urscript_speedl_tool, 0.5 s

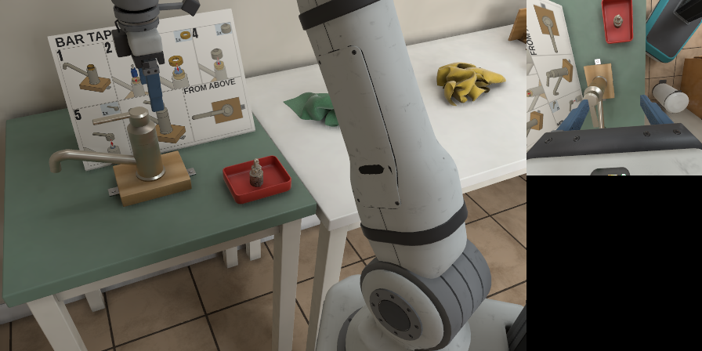R -201 421 723, -1 100 0, 37 0 -93, 90. Base. Camera 687, 0 65 76, 100 0 0

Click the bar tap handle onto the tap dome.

halt
